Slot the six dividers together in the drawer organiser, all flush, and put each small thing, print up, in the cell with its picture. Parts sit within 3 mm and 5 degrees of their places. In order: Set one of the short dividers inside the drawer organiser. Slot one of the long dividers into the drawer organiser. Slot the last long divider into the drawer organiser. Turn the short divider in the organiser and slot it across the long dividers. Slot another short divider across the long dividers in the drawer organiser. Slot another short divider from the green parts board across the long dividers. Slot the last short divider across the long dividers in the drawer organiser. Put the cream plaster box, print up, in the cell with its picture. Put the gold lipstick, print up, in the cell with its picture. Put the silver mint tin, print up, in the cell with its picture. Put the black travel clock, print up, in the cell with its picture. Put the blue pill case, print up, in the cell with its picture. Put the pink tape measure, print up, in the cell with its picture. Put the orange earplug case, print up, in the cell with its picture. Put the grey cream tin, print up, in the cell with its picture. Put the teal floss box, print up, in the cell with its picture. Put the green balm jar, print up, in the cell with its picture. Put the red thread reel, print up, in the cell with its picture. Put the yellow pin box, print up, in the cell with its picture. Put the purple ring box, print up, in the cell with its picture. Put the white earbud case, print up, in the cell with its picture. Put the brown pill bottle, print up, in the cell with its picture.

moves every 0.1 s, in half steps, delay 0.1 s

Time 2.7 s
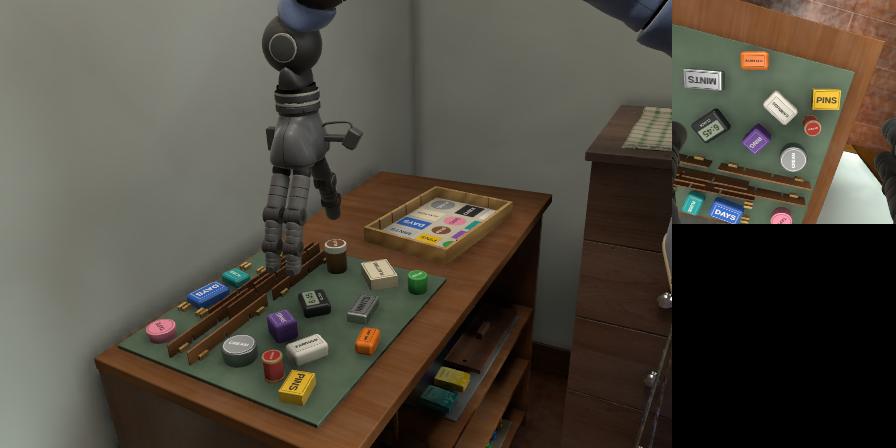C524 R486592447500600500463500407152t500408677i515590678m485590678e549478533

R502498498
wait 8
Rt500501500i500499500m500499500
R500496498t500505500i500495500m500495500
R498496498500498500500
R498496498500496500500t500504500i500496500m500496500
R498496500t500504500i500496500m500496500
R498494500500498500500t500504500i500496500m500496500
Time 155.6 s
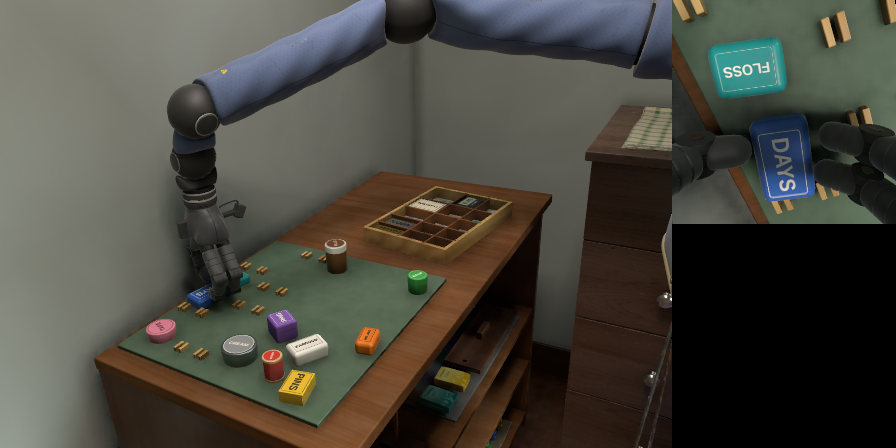C524 R434644502499600499555500417046t500465659i515534660m485534660e534526538

Rt500504500i500495500m500495500
hold
Ri500495500m500495500
Rt500501500i500495500m500501500
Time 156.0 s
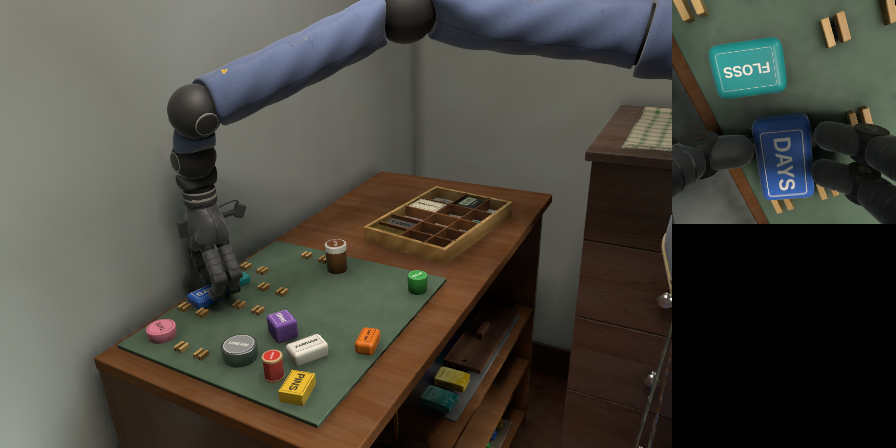C524 R434644502499600499555500417041t500467659i515530660m485532660e534525538

Ri500495500m500501500
Ri500495500
Rt500502500i500499500m500499500
Rt500504499i500498499m500497499
Rt500506498i500497498m500496499
Ri500496498m500496499
Rt500506498i500495498m500495499
hold
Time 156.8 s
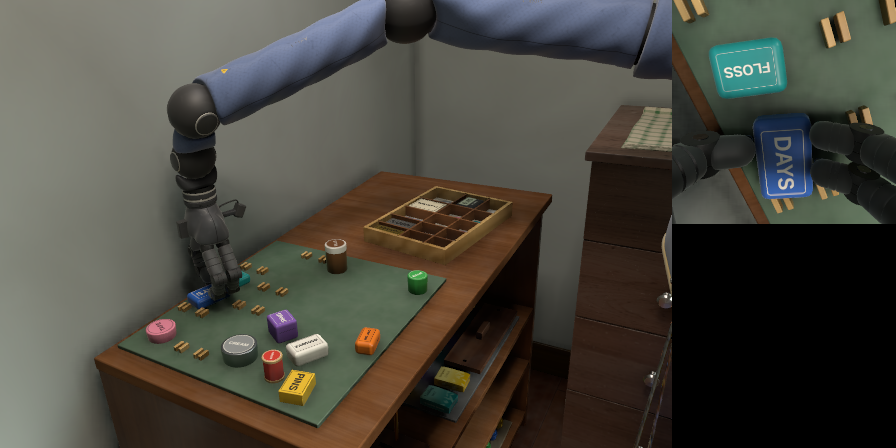C524 R434644502499600499555500417039t500467659i515528660m485531660e534525538

hold
hold
hold
hold
R500490498
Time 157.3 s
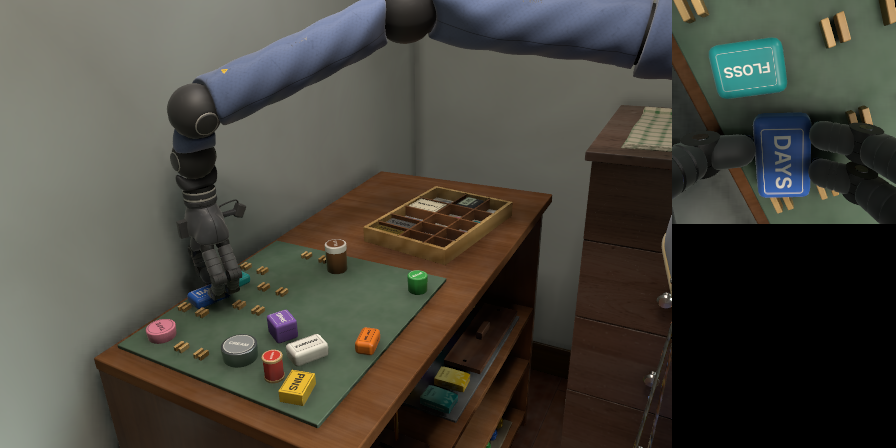C524 R434644502499600499555500417039t500467659i515527660m485530660e534525538

R502478500
R508450503500502500500
R520430509502506500500e512458510
R540428523502514500500e523454535
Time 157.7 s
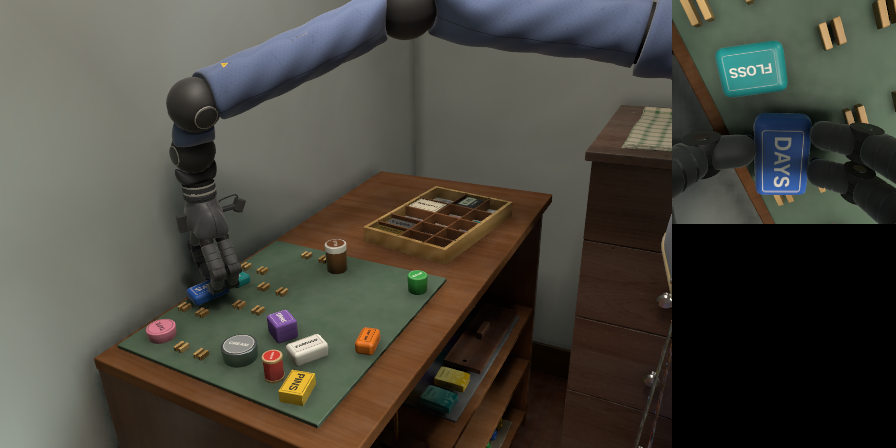C524 R434639503499600500555500416037t500468659i515528661m485528660e535523539

R562444538502522498500t500506497i500493497m500499499e534460558
R587468560501532496500e547456576
R607486574501540494500e558466593
R620496580501546492500e566488606
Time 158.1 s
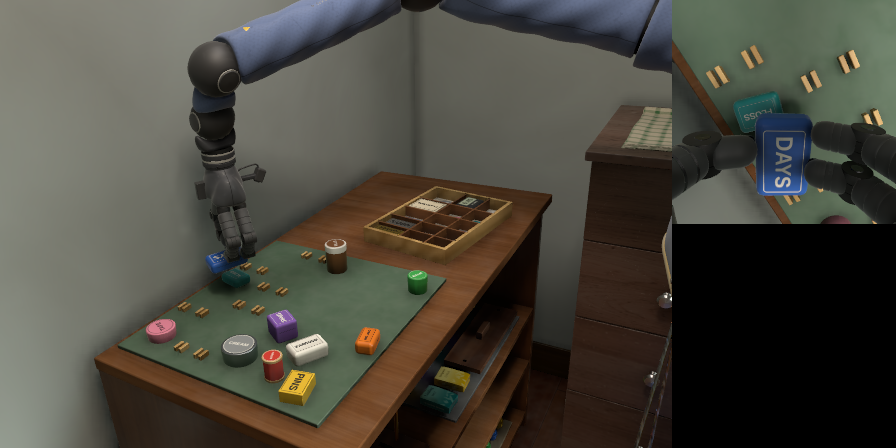C524 R446628511500600501541501409036t500469659i515529661m485526659e543511552

R625498583501548492500e571480599
R623498583501546492500e575474590
R623496583501546490500e580490594
R627500585501548490500e587510599
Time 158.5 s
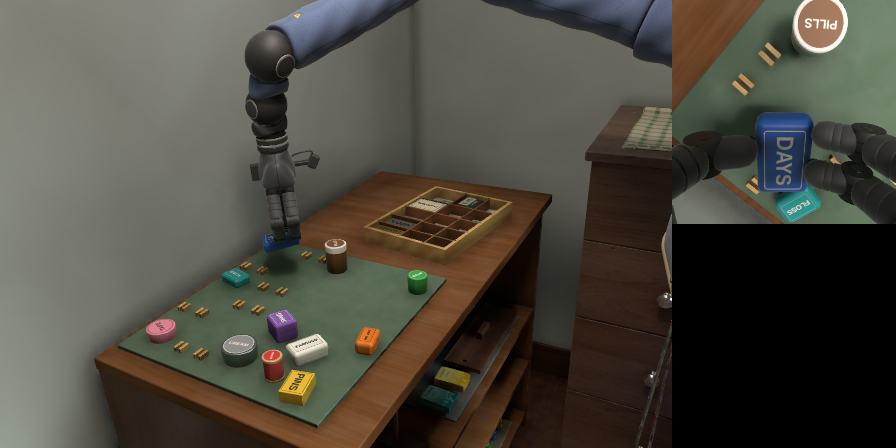C524 R472627528504600501509501400036t500469659i515529661m485526658e560505574

R625500585501546490500e592514596
R625500585499546490500e600516595
R623496583499548490500e606518590
R625498585499548490500e616524589
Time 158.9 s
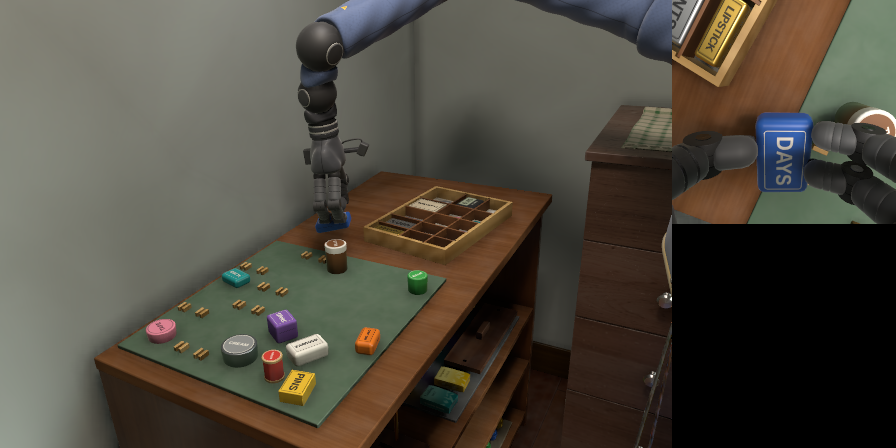C524 R498628546510600498475501403036t500469659i515529661m485526658e581506595

R625500583497546492500e622516580
R621498582497544492500e620494562
R611498573497542492500e612498551
R591510560497534494500e595516543
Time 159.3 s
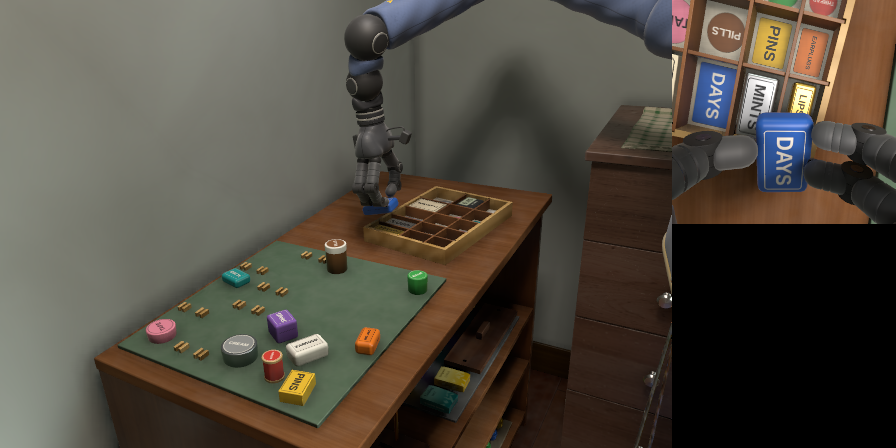C524 R524628564512599492445500417036t500469659i515529661m485526658e607507612

R567522545499526494500
R540524527499514496500
R520518511500506498500
R508508501
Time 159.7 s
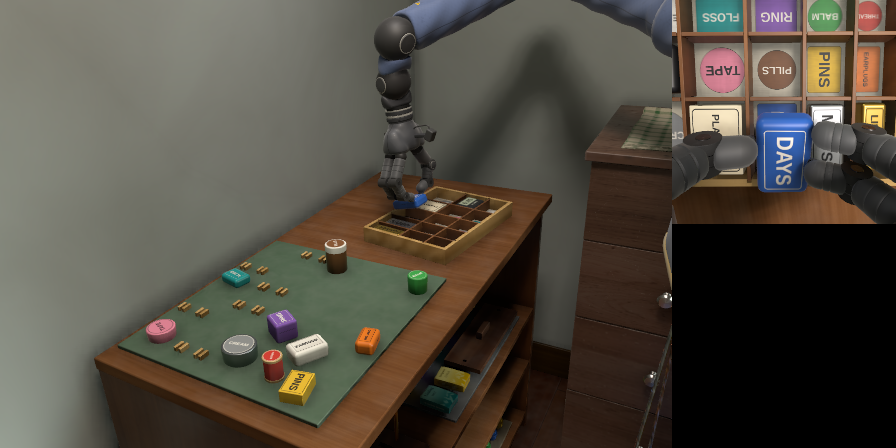C524 R539632574513598488429501429036t500469659i515529661m485526658e624511619

hold
Rt500504499i500491497
hold
hold
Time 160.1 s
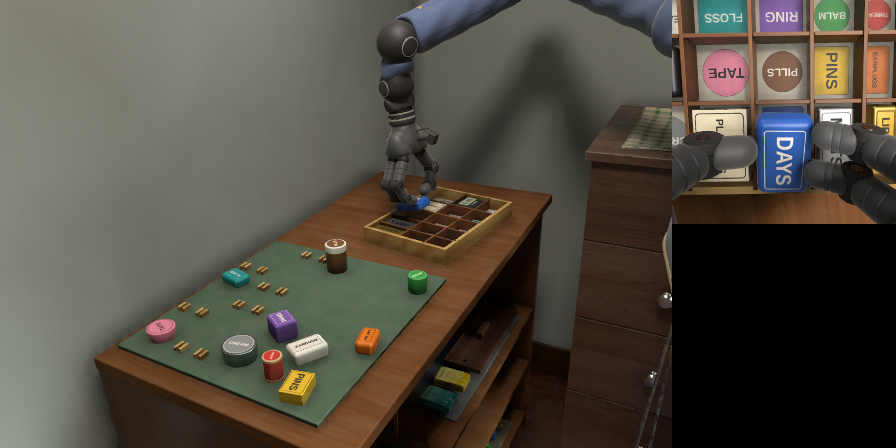C524 R540633574514598488429501430036t500469659i515529661m485526658e625512620

R504506497501498504500
R508514497501494508500
R508520497499494508500
R505522495499498506500
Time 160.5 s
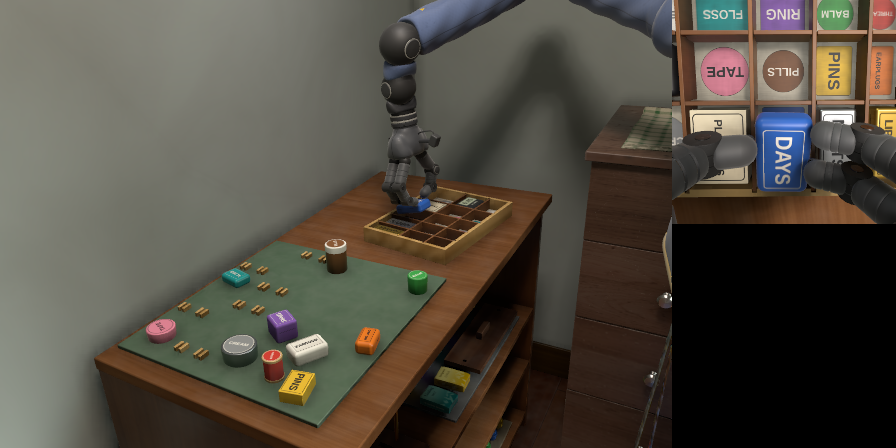C524 R540635574511599488430499428036t500469659i515528661m485526658e626513621

R501522496
R500518498
R500512498
R502506498
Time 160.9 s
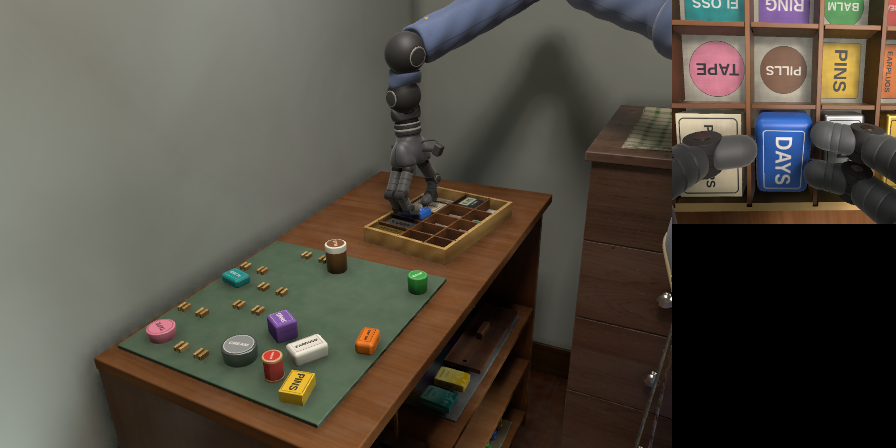C524 R541640574509599488431497428036t500469659i515528661m485526658e627516622

hold
hold
hold
R500498498
R498498500
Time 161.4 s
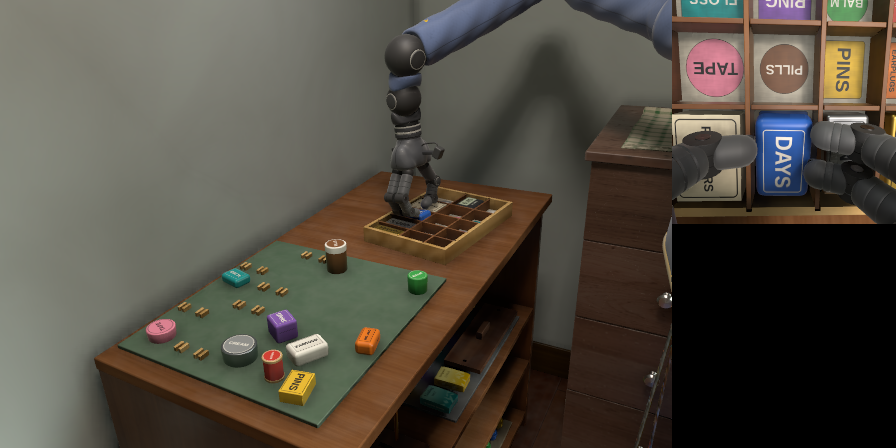C524 R541641574509599488431497428036t500469659i515528661m485526658e627517622

hold
R498496498
R500496498
hold
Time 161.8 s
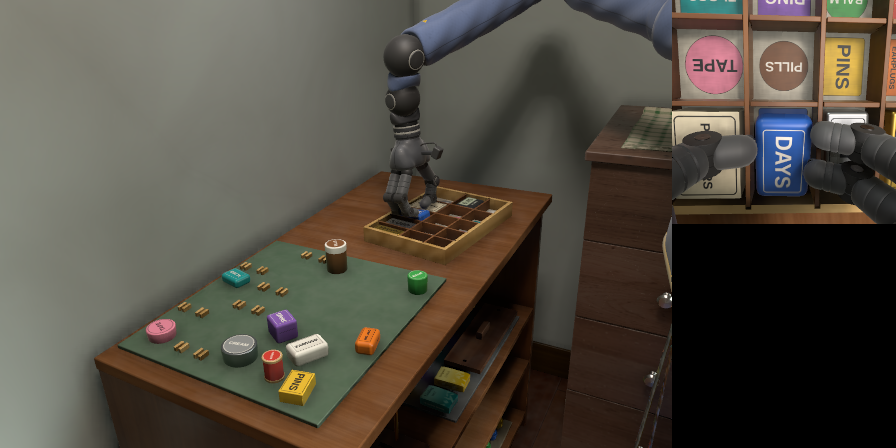C524 R540641574509599488431497428036t500469659i515528661m485526658e627517622

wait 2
Rt500503499i500496498
Rt500501500i500499500
Rt500498500i500502500m500502500
Rt500497500i500503500m500503500
Rt500495500i500505500m500505500
Ri500505500m500506501
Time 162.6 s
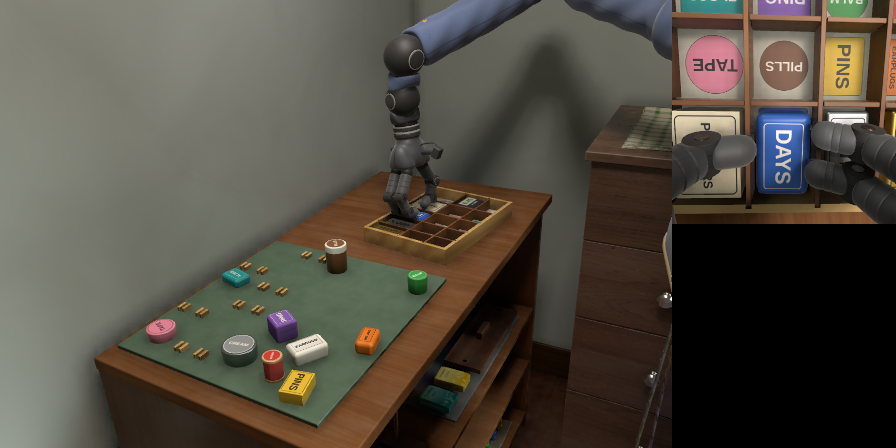C524 R540641574509599488431497428038t500468659i515530661m485527659e627517622

Rt500498499i500504499m500505501
Ri500502499
Rm500502501
hold
